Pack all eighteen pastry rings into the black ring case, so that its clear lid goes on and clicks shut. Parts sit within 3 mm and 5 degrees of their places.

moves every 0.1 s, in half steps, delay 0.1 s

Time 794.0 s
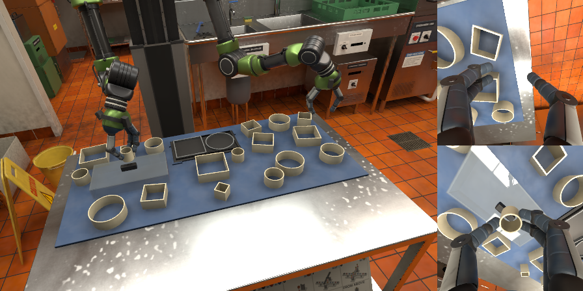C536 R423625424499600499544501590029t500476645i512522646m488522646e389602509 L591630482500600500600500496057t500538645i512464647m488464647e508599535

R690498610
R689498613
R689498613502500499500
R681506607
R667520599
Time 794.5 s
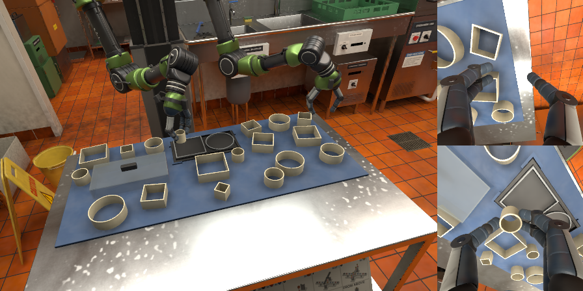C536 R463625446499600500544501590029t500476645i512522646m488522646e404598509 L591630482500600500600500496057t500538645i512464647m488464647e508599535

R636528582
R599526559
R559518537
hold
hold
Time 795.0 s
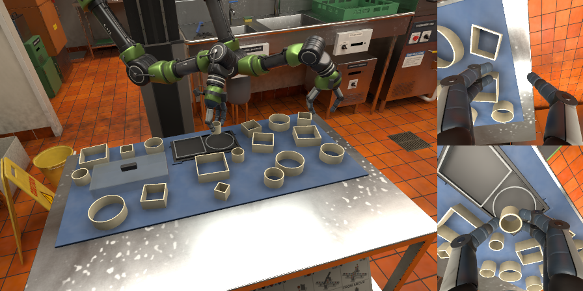C536 R491630462498600500544501590029t500476645i512522646m488522646e421592510 L591630482500600500600500496057t500538645i512464647m488464647e508599535

R501498502
hold
hold
hold
hold
R496500499
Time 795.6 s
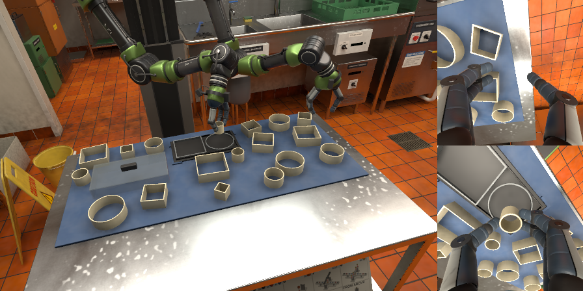C536 R492630463499600500544500590029t500476645i512522646m488522646e421591510 L591630482500600500600500496057t500538645i512464647m488464647e508599535

hold
hold
hold
hold
R498520501
R499544503
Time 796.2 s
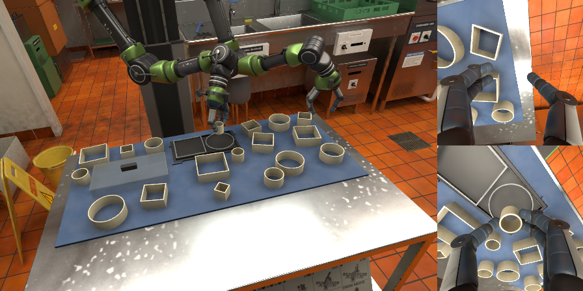C536 R491630463499600500544500590029t500476645i512522646m488522646e421592510 L591630482500600500600500496057t500538645i512464647m488464647e508599535

R497560503
R497558503501500497500
R496542501
R498528501
hold
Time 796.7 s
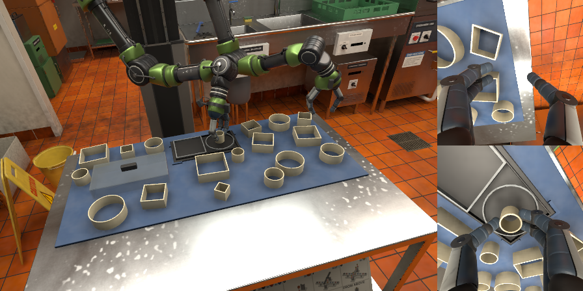C536 R492641463500600501544499590029t500476645i512522646m488522646e419592511 L591630482500600500600500496057t500538645i512464647m488464647e508599535

hold
hold
hold
Rt500502500i500498500m500498500 L482494496500504500500
Rt500499500i500499500m500499500 L464492487500508500500
Rt500498500i500501500m500501500 L426494470500516500500
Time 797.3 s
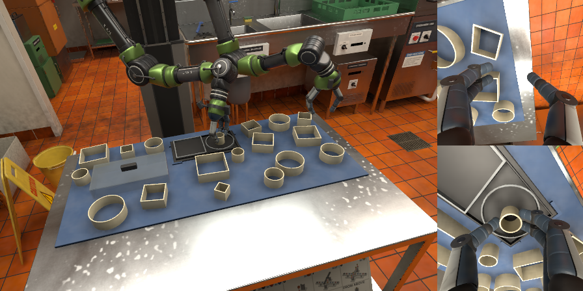C536 R492642463500600501544499590030t500475645i512523647m488522647e419593511 L589629481500600500600500494057t500538645i512464647m488464647e507599535

R496496501t500497500i500503500m500503500 L395496458500524500500
R496476501t500497500i500505500m500505500 L371498449500530500500
R496456499t500493500i500509500m500509500 L368498448500530500500
R497438486t500493500i500508500m500509500 L390500457500524500500
R498438465497500499500t500494500i500506500 L422502470500518500500
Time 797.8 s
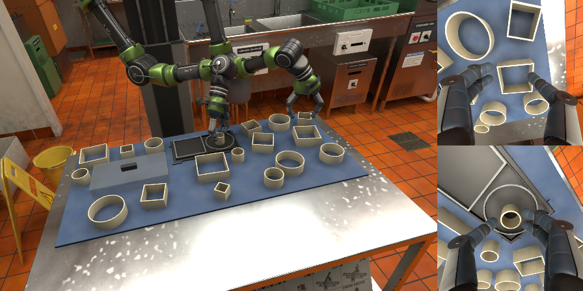C536 R491638462500600501544499590042t500470645i512529647m488529647e419592511 L567629473501600500597499478057t500538645i512464647m488464647e498602538

R502454425496498495500 L458502483
R503476385495498491500 L481502494
R502492347494498489500i500501500
R502498320494498487500
R501498307493498486500
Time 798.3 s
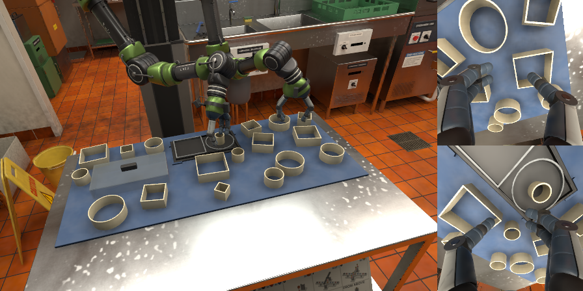C536 R492631442504600498543500590051t500465645i512533647m488534647e423589503 L560630470501600500596500472057t500538645i512464647m488464647e495603540

R501500305493498486500
R501510318491498486500
R500524339492498488500
R501526379492498490500
R499520418495498491500
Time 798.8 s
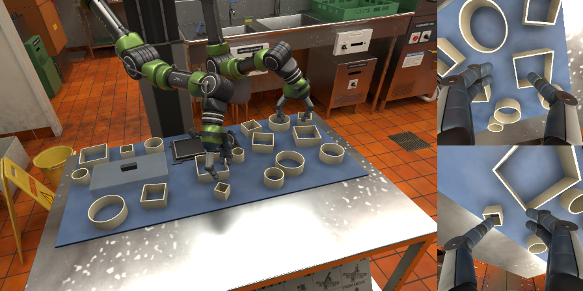C536 R493633404513599495541500591051t500465645i512534647m488534647e428575483 L560630470500600500596500472057t500538645i512464647m488464647e495603540

R498510458
hold
hold
hold
hold
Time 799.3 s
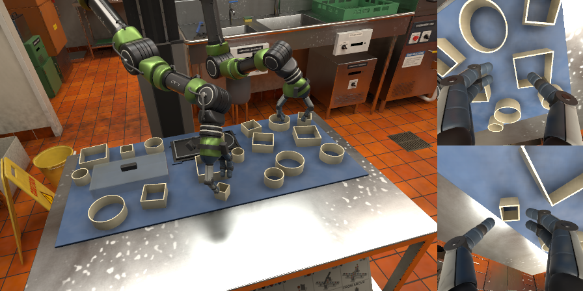C536 R493636396516598493541500591051t500465645i512534647m488534647e430568476 L560630470500600500596500472057t500538645i512464647m488464647e494603540

hold
hold
hold
L496496499
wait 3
R498516501t500504500i500496500m500496500
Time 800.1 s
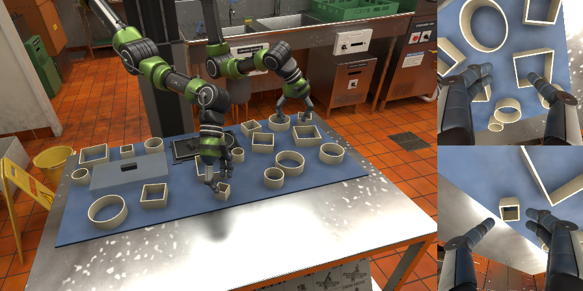C536 R493636396516598493541500591051t500465645i512534647m488534647e430568476 L560629469500600500596500472057t500538645i512464647m488464647e495603540

R498532501i500495500m500495500
R498540501t500504500i500495500m500495500
R499536503t500504500i500495500m500495500
R499522503t500504500i500495500m500495500
R497512503t500504500i500495500m500495500
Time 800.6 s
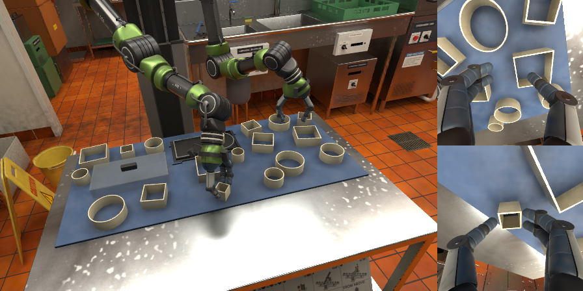C536 R494642395516598493541500591040t500470645i512528647m488528647e432565475 L560630469500600500596500472057t500538645i512464647m488464647e495603540

Rt500504500i500495500m500495500
Rt500504500i500495500m500495500
Rt500501500i500499500m500499500
Rt500503499i500497499m500497499
Rt500505499i500496499m500496499
Rt500506499i500495499m500495499
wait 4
R495498504
hold
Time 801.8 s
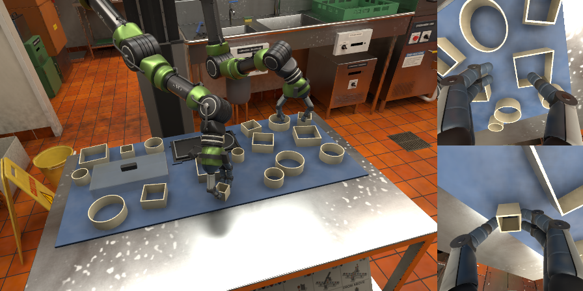C536 R494643395516598493541500591032t500474645i512524647m488524647e432564474 L560630469500600500596500472057t500538645i512464647m488464647e495603540

hold
hold
R495482504 L490500497500504500500
R495466504 L480500490500508500500
R490444514500498500500 L464502483500512500500
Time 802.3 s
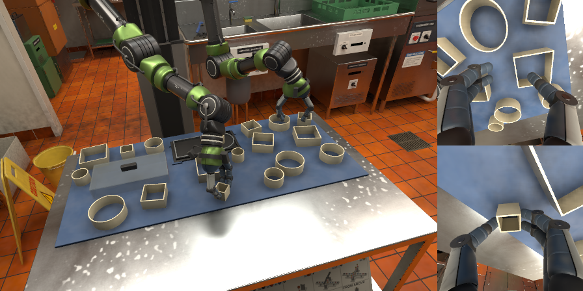C536 R493643396516598493541500591032t500474645i512524647m488524647e432565475 L560630469500600500596500472057t500538645i512464647m488464647e495603540

R484432527500492500500 L453502474500516500500
R469436557500482500500 L440504468498522501500
R455446585500474500500 L426504458498528501500
R440468616500464500500 L397508440500538500500
R430484634500458500500 L370510424500548500500
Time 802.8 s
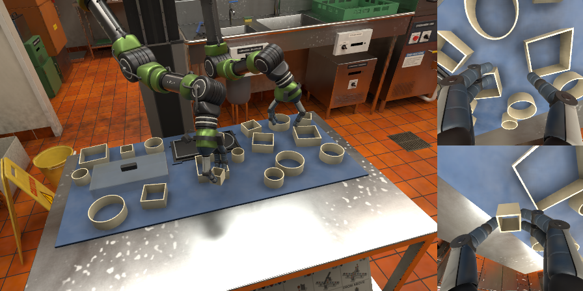C536 R490631403516598494534500594032t500474645i512524647m488523647e424579483 L550631463500600500591500459057t500538645i512464647m488464647e492603541

R424496642500454500500 L351514412500556500500
R422498643502454499500 L346514409498558501500
R425500644502452499500 L354514413499554503500
R427500644503452501500 L370512424499548503500
R430502634503456501500 L402512443499536503500
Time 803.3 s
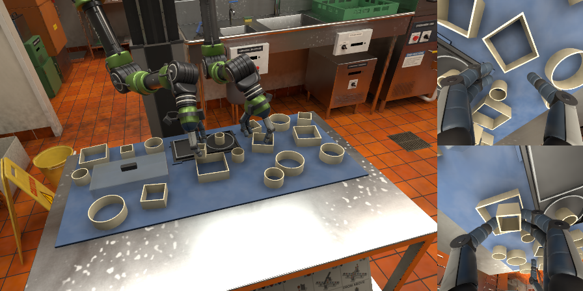C536 R475629432518598499503501600032t500474645i512524647m488523647e403598505 L522633446501600500570500429057t500538645i512464647m488464647e488603539

R439500618501462502500 L434508461498526501500
R453502590502470499500 L464506481
R469504564502480499500
R483504536502488499500 L495500498
hold
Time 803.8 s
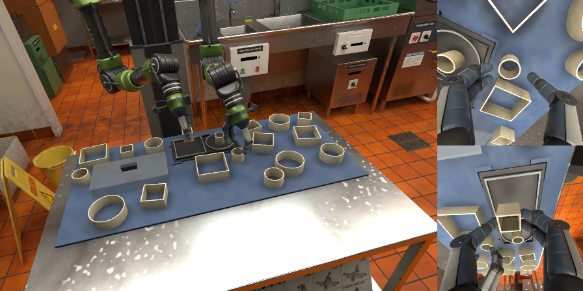C536 R464629454517598503477501597032t500474645i512524647m488523647e386604520 L507635438501600500556500417057t500538645i512464647m488464647e487602535

hold
hold
hold
hold
hold
hold
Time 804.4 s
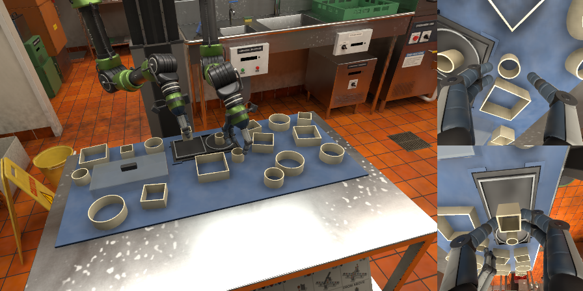C536 R463630456517598504475500597032t500474645i512524647m488523647e385604522 L507635438500600500556500417057t500538645i512464647m488464647e487602535

R503500501 L501500502
hold
hold
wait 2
R499520503 L498516505500502500500t500495500i500505500m500505500
R501542502 L498532505
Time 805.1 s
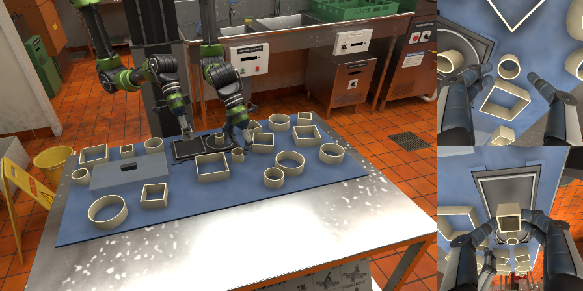C536 R463630456517598504475500597032t500474645i512524647m488523647e385604522 L508636438500600500556500417057t500538645i512464647m488464647e487602535

R501558502 L498542505t500495500i500505500m500505500
R498558501 L499538503t500495500i500505500m500505500
R498544501498502501500 L498526501t500495500i500505500m500505500
R498530501 L500514500t500495500i500505500m500505500
Lt500495500i500505500m500505500
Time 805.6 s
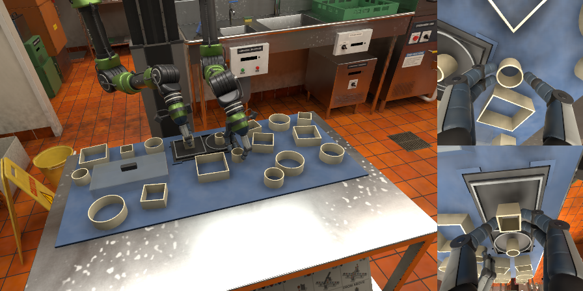C536 R463640456517598505475500597032t500474645i512524647m488523647e383604523 L508643438500600500556500417043t500530646i512471647m488471647e487603537

R499506503500500500500 Lt500498500i500505500m500505500
Lt500498499i500502499m500502499
Lt500494499i500504499m500504499
Lt500494498
Lm500504499
Lt500494499i500504499
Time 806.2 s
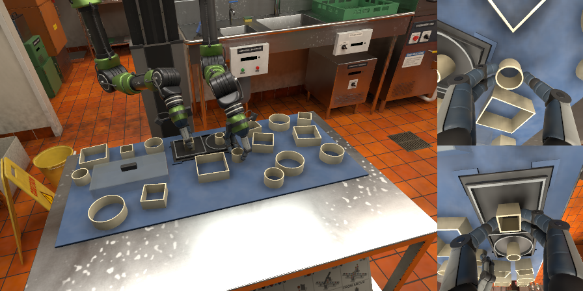C536 R463642456517598504476500597032t500474645i512524647m488523647e383604523 L508643438500600500556500417037t500527645i512473647m488473647e487603537

hold
Rt500503499i500498499m500498499 L499494503
Rt500501500i500499500m500499500 L499484503
Rt500498500i500502500m500502500 L497472503
Rt500497500i500503500m500503500 L494462506
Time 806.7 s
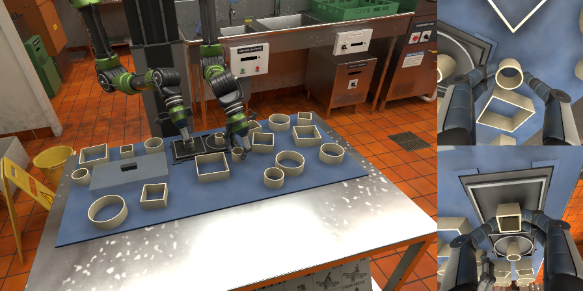C536 R463642456517598504476500597033t500474646i512524647m488524647e383604523 L508642438500600500556500417037t500527646i512473647m488473647e487603537

R499488503t500496500i500504500m500504500 L489456512
R499466503t500492500i500508500m500509500 L488452519
R492454501499500503500t500490500i500512500m500512500 L476450540
R480462498498500505500 L458452567
R454480497498500511500 L440462595
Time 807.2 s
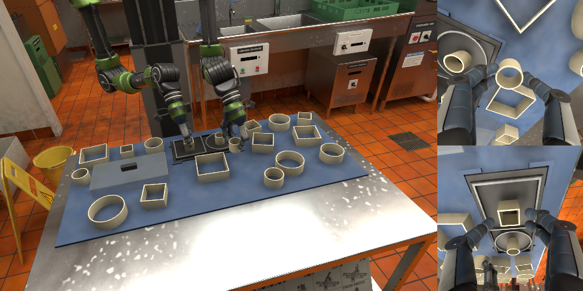C536 R463637456516599504476500597053t500464646i512534647m488534647e384604523 L505633442500600500556499417037t500527646i512473647m488473647e486603538

R422492493495498521500t500498500 L431476608502500499500
R387496490493498530500i500501500 L437490600
R360498487490498537500 L450500576
R345500486489498542500 L469504546
R338500484488498544500 L484502522
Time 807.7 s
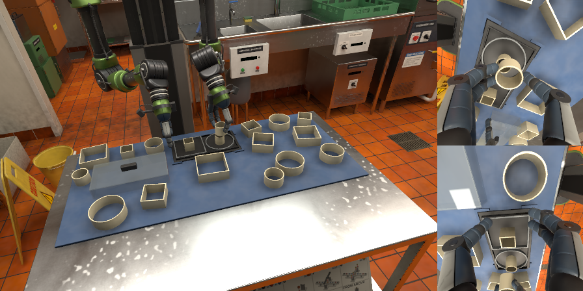C536 R443635454499600499475500597060t500461646i512538647m488538647e379604526 L493629461501600500556499417037t500527646i512473647m488473647e484604555

R344500484489498542500
R358500486488498540500
R382500490490498533500
R413502494492498526500
R446502495
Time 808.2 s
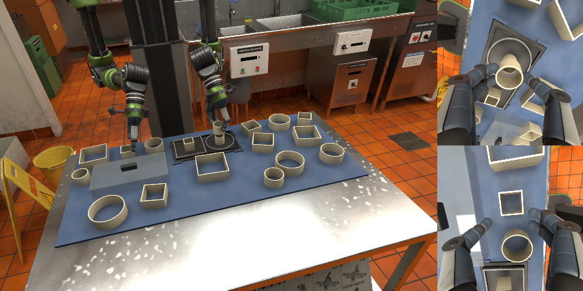C536 R412635451472596492473500596060t500461646i512538647m488538647e370604536 L492630463501600500556500417037t500527646i512473647m488473647e484604558

hold
hold
R498500501
hold
hold
R501516502t500505500i500495500m500495500 L499506503
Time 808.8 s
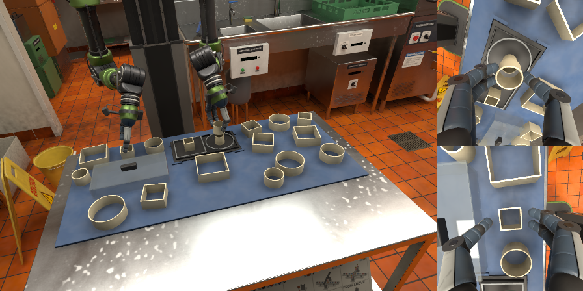C536 R407636450468594491473500596060t500461646i512538647m488538647e369603538 L492630463501600500556500417037t500527646i512473647m488473647e484604558

R501532502 L499516503
R501542502t500505500i500495500m500495500 L499522503
R501538502t500505500i500495500m500495500 L499524503
R499526503t500505500i500495500m500494500 L499530503
R501514502t500505500i500495500m500494500 L499538503
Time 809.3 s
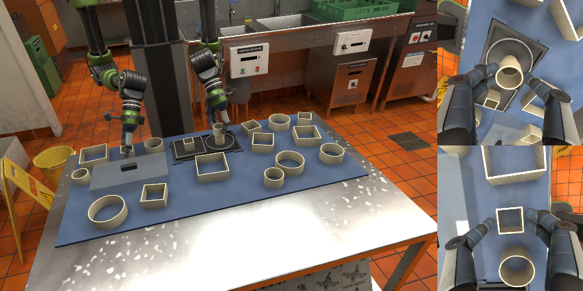C536 R408642450467594491473500596049t500467646i512533647m488533647e368603539 L492633463501600500556500417037t500527646i512473647m488473647e484604559

Rt500505500i500494500m500494500 L501540502
Rt500501500i500494500m500499500 L501540502
Rt500502499i500498499m500498499 L501530502498500501500
Rt500506498i500496498m500495498 L499520503
hold
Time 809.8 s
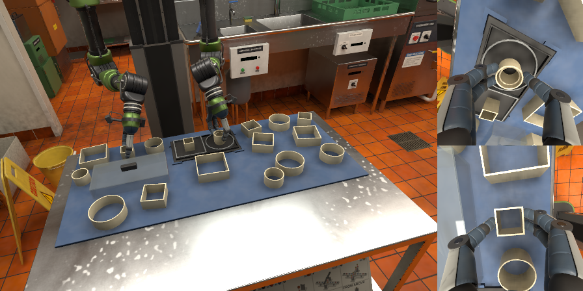C536 R408643450467594491473500596041t500470646i512528647m488529647e368603539 L492641463501600500556500417037t500527646i512473647m488473647e484604561

R499500503i500496499
hold
hold
R499488503 Lt500497500i500502500m500502500
R501478502 Lt500501500i500501500m500501500
R505466502 Lt500501500i500498500m500498500
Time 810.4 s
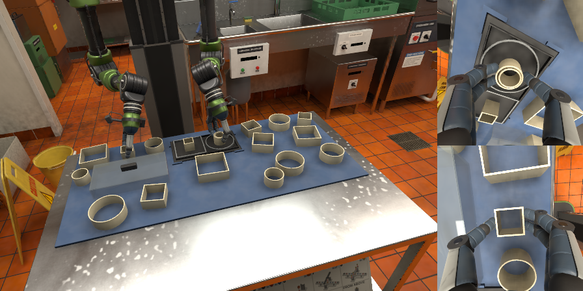C536 R408643450467594491473500596040t500471645i512528646m488528646e368603539 L492642463500600500556500417037t500527646i512473647m488473647e485604562

R510462503 L501496502t500503500i500497500m500497500
R516454503 L501478502t500503500i500496500m500496500
R527452505501502502500 L503458503t500508500i500492500m500492500
R558452508 L515448507500496500500t500513500i500488500m500488500
R591456513 L537454515500490500500
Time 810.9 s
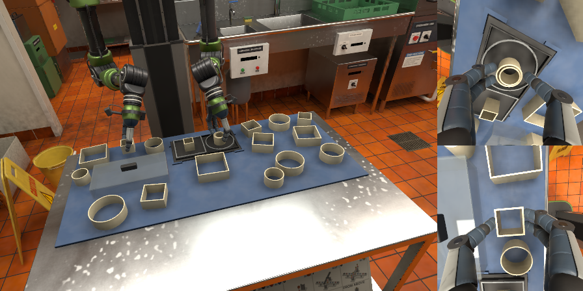C536 R410635450467594491473500596040t500471645i512528646m488528646e370604537 L492639463500600500555500417046t500532646i512469647m488469647e484604561

R626470516500502500500 L579470528500480500500i500493500
R651484520 L621484543500472500500
R664494522500504500500 L660494559500462500500
R665496524 L685498570500456500500m500499500
R653498521 L699500573502452499500
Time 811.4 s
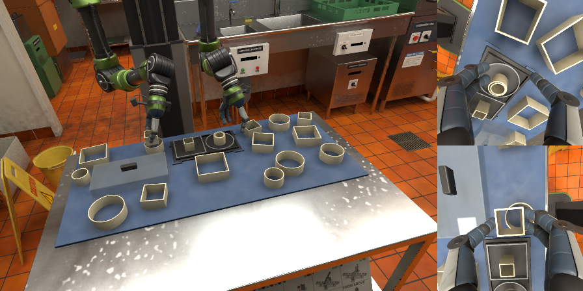C536 R439630453466594491475500597040t500471645i512528646m488528646e388603521 L513633470500600500569500428067t500543646i512458647m488459647e482604562

R635498517499502498500 L704500576501450497500
R602500514 L706500575501450497500
R567502511 L703498574501450497500
R534502507 L689502570501454497500
L666506564501460497500
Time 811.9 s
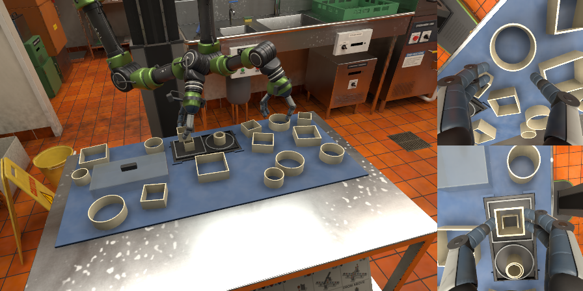C536 R462630456466594491476500597040t500471645i512528646m488528646e402600516 L552633483499600500588501453068t500543646i512458647m488458647e484604554

L627510549501470496500
L586512534501478496500
L544508519
hold
hold
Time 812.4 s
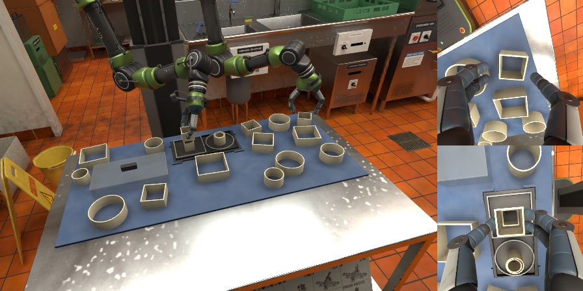C536 R464630456467594491476500597040t500471645i512528646m488528646e403600515 L578635492499600500596501474068t500543646i512458647m488458647e494604547

hold
L498498501
hold
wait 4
R498506501 L496514499t500495500i500505500m500505500
R498512501 L496532499
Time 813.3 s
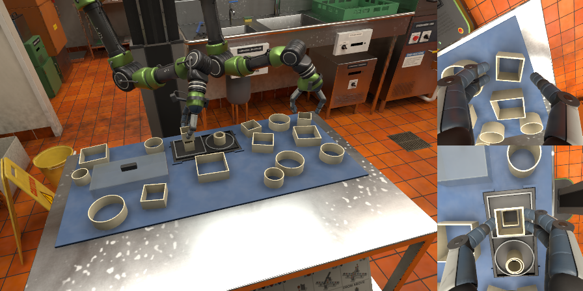C536 R464630456467594491476500597040t500471645i512528646m488528646e403600515 L578636492500600500597500474068t500543646i512458647m488458647e494603547

R498520501 L496540501t500495500i500505500m500505500
R498522501 L496536501t500495500i500505500m500505500
R498530501 L499524503t500495500i500505500m500505500
R499536503 Lt500495500i500505500m500505500
R499540503 L498504501t500495500i500505500m500505500
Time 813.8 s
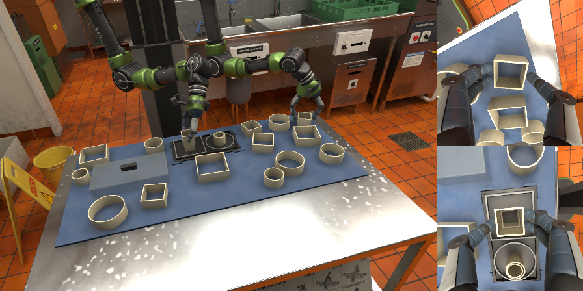C536 R464635456467594491476500597040t500471645i512528646m488528646e402600516 L578643492500600500597500474052t500535646i512466647m488466647e493604548

R499538503 Lt500494500i500501500m500501500
R498530501 Lt500497499i500503499m500502499
R498520501 Lt500494498i500505499m500505499
R498510501
hold
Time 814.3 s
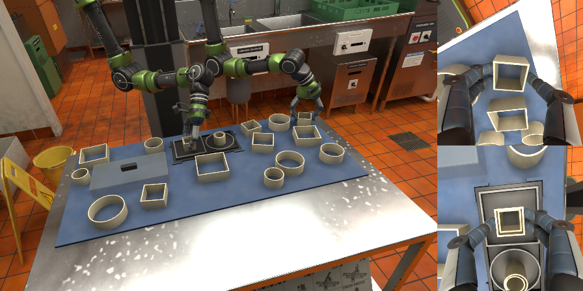C536 R464642456467594491476500597040t500471645i512528646m488528646e401600516 L578643492500600500597500474049t500533646i512467647m488467646e493604548

R496500501 Li500505499
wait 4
R496500501
hold
hold
Rt500503500i500498500m500498500 L499482503
Rt500499500i500499500m500500501 L496466501500502500500
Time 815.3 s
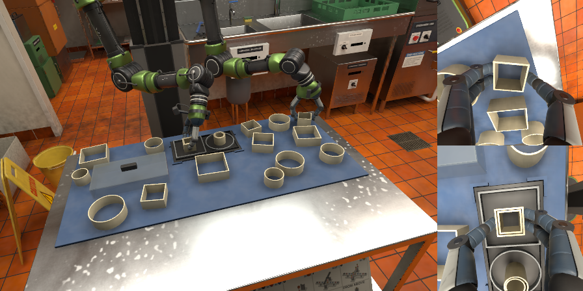C536 R464642456467594491476500597040t500471645i512528646m488528646e401600516 L578643492500600500597500474048t500533645i512467647m488467647e493604548

Rt500498500i500502500m500502500 L482444496500504500500
R496496501t500497500i500503500m500503500 L460434488500510500500
R496478501t500496500i500504500m500504500 L422428476500520500500
R494456500t500493500i500508500m500508500 L384434464500530500500
R484446495499502498500t500491500i500510500m500510500 L347452453501540502500
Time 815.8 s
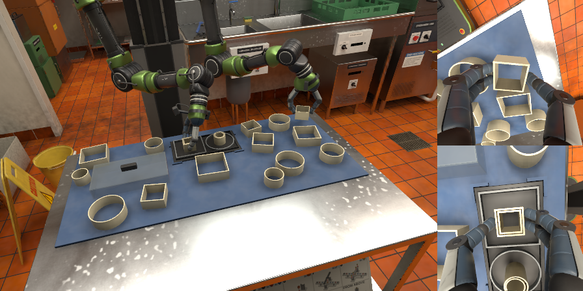C536 R464642456467594491476500597046t500468645i512531646m488531647e401600516 L573633490500600500595500469048t500533645i512467647m488467647e492604548

R466450486501506496500 L320474445501546502500
R431468471500512494500t500495500 L308492441501550502500
R398484455501518489500 L301498439501552502500
R363494441499522485500 L301500437501552502500
R341498432500526481500 L301500437499552503500
